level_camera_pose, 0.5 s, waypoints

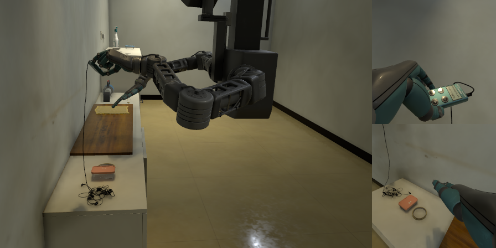R -261 437 1776, 18 90 -39, -90 0 -43, 29, tips 55 104 74, 27 144 96, 4 154 102, -18 145 97. L -322 170 1304, -82 52 25, 57 75 33, 25, tips 15 -20 124, 14 -75 125, 6 -45 63, -10 -43 55. Base. Camera 715, 1 28 96, 100 -4 0
R435609694518590461410500457029t500500500i500500500m500500500r500500500 L420542576418552525557575533025t500500500i500500500m500500500r500500500 B500500500

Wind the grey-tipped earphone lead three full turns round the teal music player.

R435609694519590461410500456029i500500501 L429542573403519485519598507010t501474493i504528492r500501501 B500501500
